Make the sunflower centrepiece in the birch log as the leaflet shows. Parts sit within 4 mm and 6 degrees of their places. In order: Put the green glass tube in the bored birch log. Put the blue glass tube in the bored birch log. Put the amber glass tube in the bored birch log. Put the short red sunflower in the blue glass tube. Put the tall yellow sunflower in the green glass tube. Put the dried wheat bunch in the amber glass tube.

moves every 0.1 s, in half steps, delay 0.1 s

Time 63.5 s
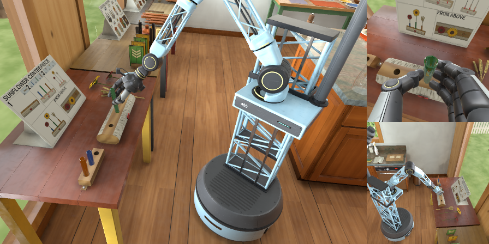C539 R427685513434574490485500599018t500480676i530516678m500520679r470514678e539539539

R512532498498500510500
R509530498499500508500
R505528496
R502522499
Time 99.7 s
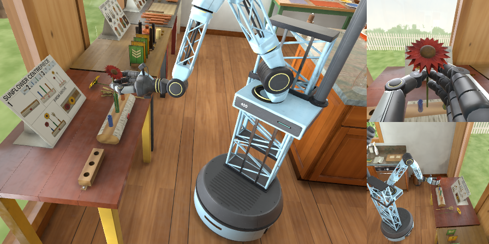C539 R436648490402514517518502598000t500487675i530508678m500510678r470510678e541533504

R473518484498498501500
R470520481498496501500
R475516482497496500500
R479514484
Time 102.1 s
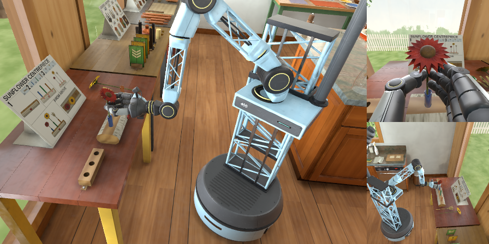C539 R428676484401510512512504599000t500487675i530508678m500510678r470510678e515558502

R503524500
R503516500
hold
hold
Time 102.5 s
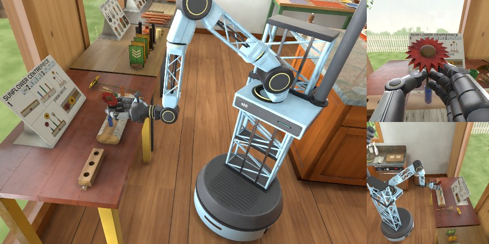C539 R429679484401509512512504599000t500487675i530508678m500510678r470510678e513561502

hold
R500500500
R500492500
R503492503500500500500
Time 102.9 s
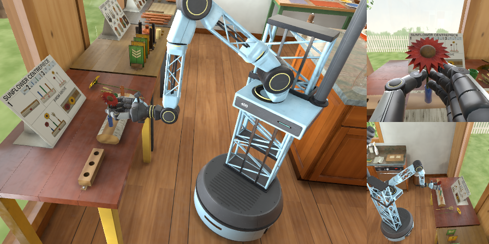C539 R429679484401509512512504599000t500487675i530508678m500510678r470510678e513561502

R507494502
R506500500
R503502500
R500506500
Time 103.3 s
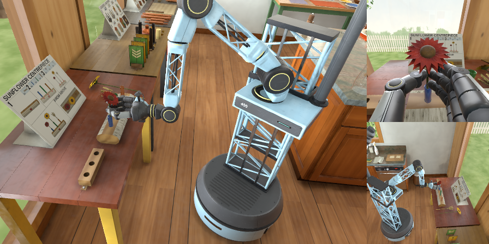C539 R429679484401509512512504599000t500487675i530508678m500510678r470510678e514560502

R498508501
hold
hold
hold
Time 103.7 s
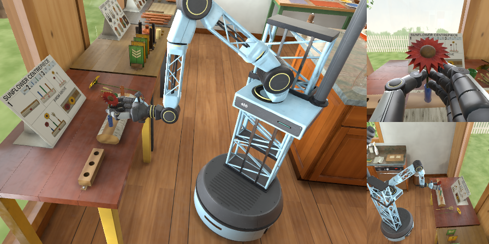C539 R429679484401509512512504599000t500487675i530508678m500510678r470510678e513561502

hold
Rt500515494i500493497m500490496r500492497
Rt500499500i500499500m500499500r500499500
Ri500501500m500501500r500501500
hold
Rt500501499i500501499m500501499r500501499
Rt500500499i500501500m500501500r500501500
Rt500496500i500505500m500505500r500505500
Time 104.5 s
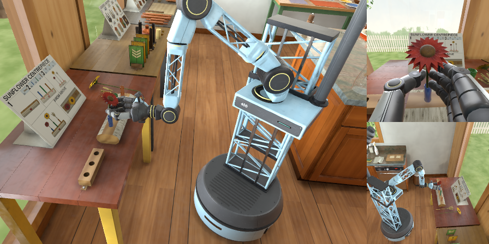C539 R429679484401509512512504599004t500484676i530510678m500512679r470512678e513561502

Rt500491500i500511500m500511500r500510500
Rt500488500i500513500m500512499r500512500
Ri500511500
Rt500495500m500505500
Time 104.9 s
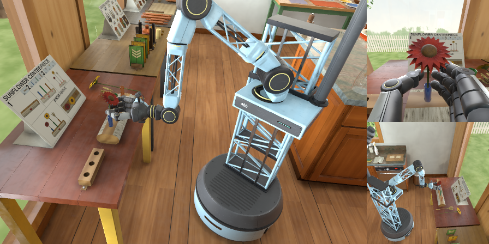C539 R429680484401509512512504599020t500477676i530519678m500520678r470521678e513561502

Rr500501500
hold
hold
hold
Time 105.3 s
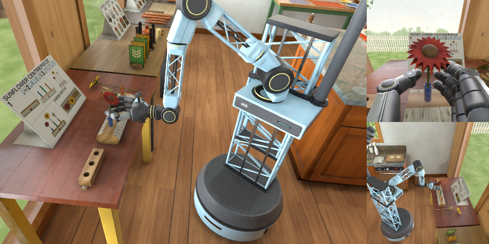C539 R429680484401509512512504599029t500473676i530525678m500525678r470525678e513561502

hold
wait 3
R513512500t500497500i500503500m500503500r500504500
R526520499
R547518497i500503500m500503500r500503500
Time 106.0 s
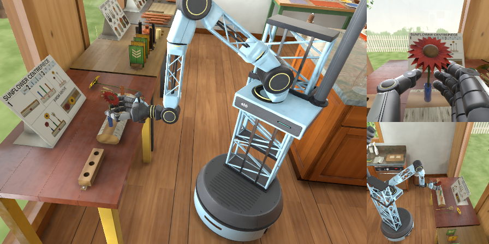C539 R431681484401509512512504599032t500471676i530526678m500526678r470527678e512562502

R561504498
R569498523498502491500
R561496553497504481500
R540496587495506473500
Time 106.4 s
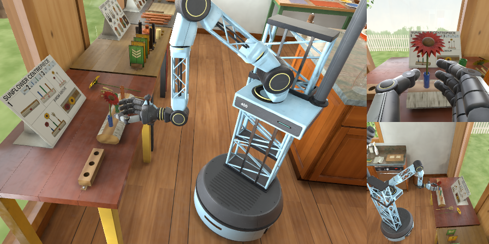C539 R443682487402513512513504599035t500470676i530528678m500528678r470528678e515558504

R520500604493506467500
R506500613493508464500
R504500617493508461500
R505500614493506461500
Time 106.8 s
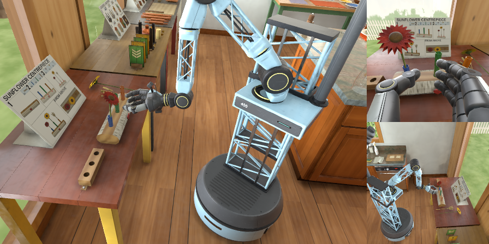C539 R447683508408535516519505598035t500470676i530528678m500528678r470528678e529544517

R505500614493506461500
R502500614493506461500
R495500612492506462500
R488502613492504462500
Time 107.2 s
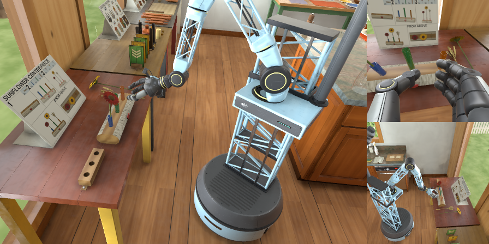C539 R447684531420558517524504597036t500470676i530528678m500528678r470528678e542534527

R479506612492502460500
R471508608492498460500
R462508603490496461500
R452510601489496462500
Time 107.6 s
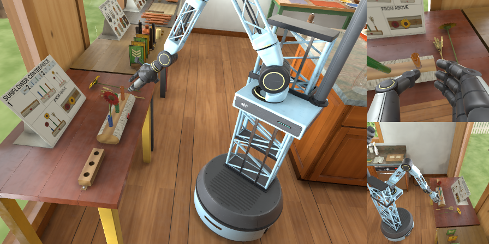C539 R442686553438577514525503597036t500470676i530528678m500528678r470528678e545534536

R444512595489494462500
R435514584489492462500
R431514577489490465500
R429516565488488471500
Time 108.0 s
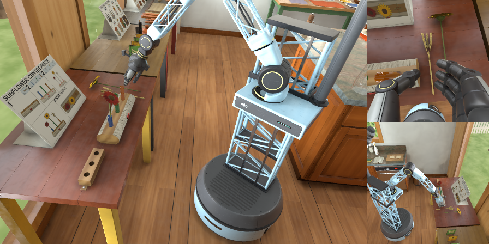C539 R430689571460592505521504598036t500470676i530528678m500528678r470528678e535545546

R431516558489488475500
R433514551491490477500
R437514543490490479500
R441512539492490481500
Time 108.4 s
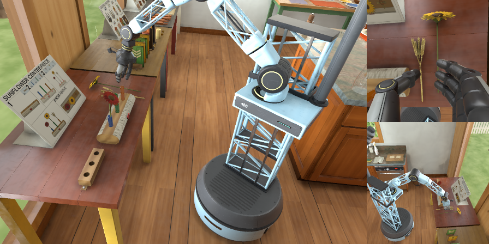C539 R417692582478597496515508599036t500470676i530528678m500528678r470528678e522563554

R446512538491490484500
R448510531493492485500
R454512529494494487500
R458510525495494488500
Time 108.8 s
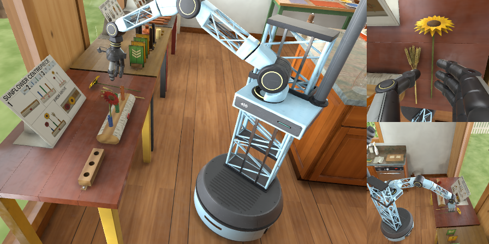C539 R406694589491599489510512599036t500470676i530528678m500528678r470528678e511584558

R464508523495494491500
R472506516496496493500
R482504510
R490504503499498498500
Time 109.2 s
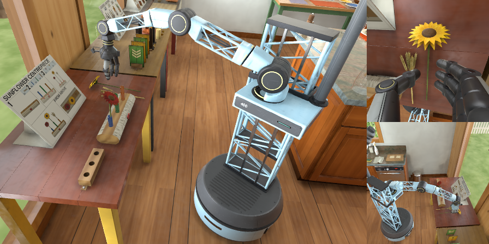C539 R400696594498599486507515599036t500470676i530528678m500528678r470528678e505603560

R496500501
hold
hold
R500498500
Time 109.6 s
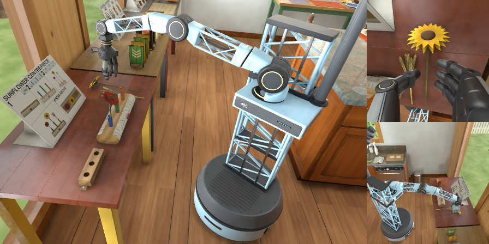C539 R399696594499599485506515599036t500470676i530528678m500528678r470528678e505605560

hold
hold
hold
R498524494t500502500i500498500m500498500r500498500
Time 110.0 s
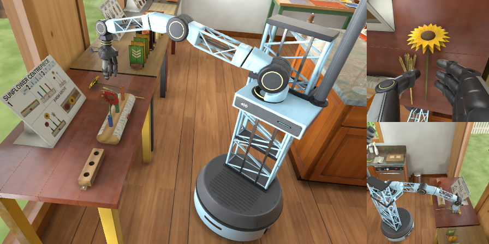C539 R399696594499599485506515599036t500470676i530528678m500528678r470528678e505605560

R494550490t500505500i500495500m500495500r500496500
R490562488i500495500m500495500r500496500
R486552493t500505500i500495500m500495500r500496500
R486542496i500498500m500498500r500499500
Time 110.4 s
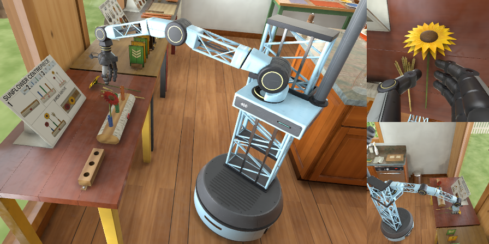C539 R397705592499599485506515599027t500474676i530524678m500524678r470525678e503610560

R486536496t500509497i500495499m500495499r500495499
R492522496t500501500i500499500m500499500r500498500
hold
hold
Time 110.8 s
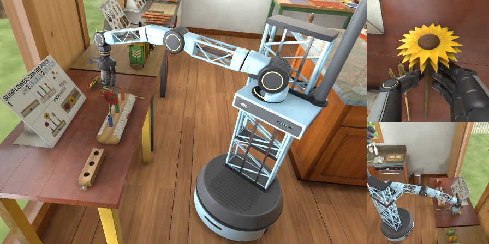C539 R395711591499599485506515599020t500478675i530521678m500521678r470522678e501620559

hold
hold
Rt500503500i500497500m500497500r500497500
Rt500504500i500495500m500495500r500496500
Rt500504500m500495500r500496500
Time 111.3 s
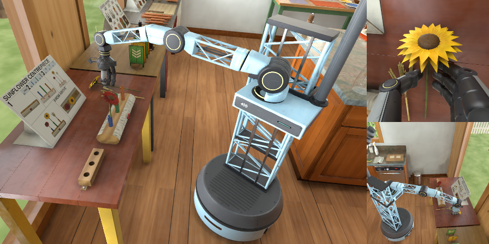C539 R395711591499599485506515599021t500477676i530521678m500521678r470521678e501619559

Rt500504500i500495500m500495500r500496500
Rt500504500i500495500m500495500r500496500
Rt500504500i500495500m500495500r500496500
Rt500504500i500495500m500495500r500496500
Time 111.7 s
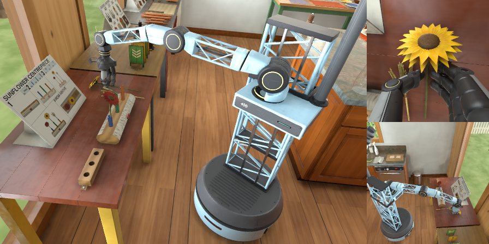C539 R395711591499599485506515599010t500482676i530515678m500515678r470516678e501619559

Rt500504500i500495500m500495500r500496500
Rt500504500i500495500m500495500r500496500
Rt500499500i500499500m500500499r500496500
R500500500r500496500
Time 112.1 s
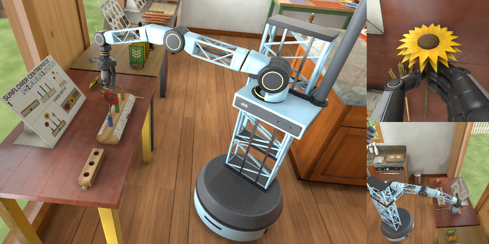C539 R395711591498599485506515599003t500485676i530510679m500511679r470512678e501619559

Rt500506497i500496498m500495498r500498499
Rt500519492i500490496m500489496r500493497
Rt500528486i500485493m500484494r500488494
R500490500t500530483i500483492m500483492r500486493
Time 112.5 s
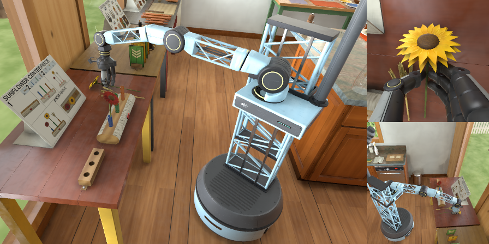C539 R395711592499599485506515599001t500485676i530509678m500510678r470510678e501620559

R500472500t500529484m500482492
R502456496503500503500e511444504
R508450488502502506500e525406508
R514448483503502510500e533384514
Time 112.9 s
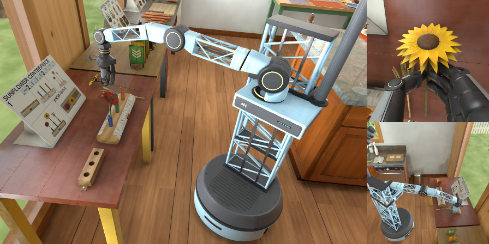C539 R395707591498599486506515599000t500487675i530508678m500509678r470509677e502615559

R516450479505502512500e537384510
R518454472504504515500
R520458468506506516500
R524458467507506518500
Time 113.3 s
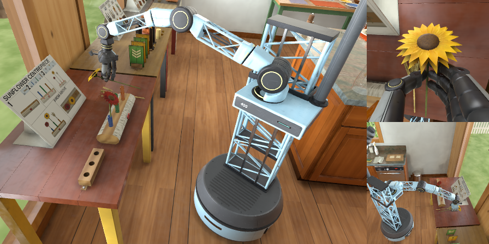C539 R398697587490599489507512599000t500487675i530508678m500509678r470509677e509592561

R526456465508506519500e556396498
R529450460508508522500e569396507
R534442453509508526500e575392499
R534436445509508529500
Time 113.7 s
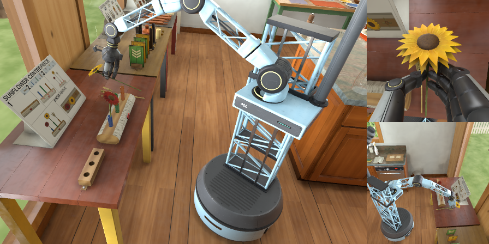C539 R403687579473596496511508599000t500487675i530508678m500509678r470509677e524564559

R538434439509508529500
R539432441509506532500
R542428438510506533500
R544424437508504535500
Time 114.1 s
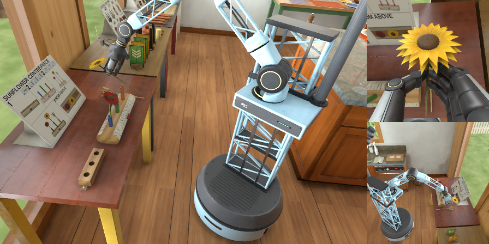C539 R410674568453588504515504599000t500487675i530508678m500509678r470509677e539543548

R543422433507502536500t500528485m500481491
R544424434507500536500
R545424433507498536500
R544424431505496537500
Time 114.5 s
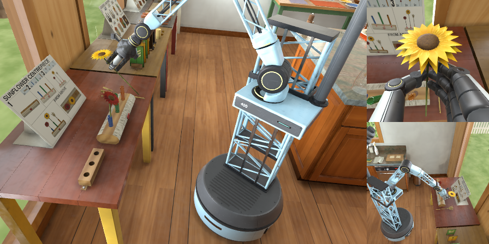C539 R419657555432573509516503599000t500487675i530508678m500509678r470509677e554528534

R544424434505494537500e566456452
R542426438505490537500e563462463
R539426435504488539500
R539428438503486537500
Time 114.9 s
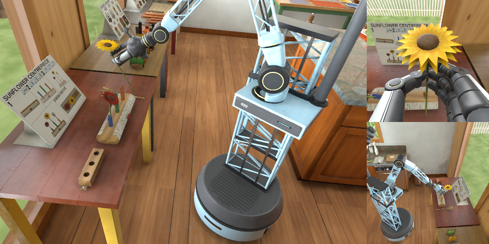C539 R427643543417555508511503599000t500487675i530508678m500509678r470509677e564521527

R538430439503486537500
R536432441503486534500
R533436443502486533500
R530444451502486530500
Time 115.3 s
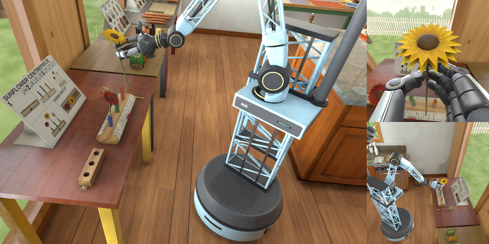C539 R436626529404530500500502600000t500487675i530508678m500509678r470509677e576516522

R523454459502488524500
R515468471503492519500
R506482485501494510500
hold
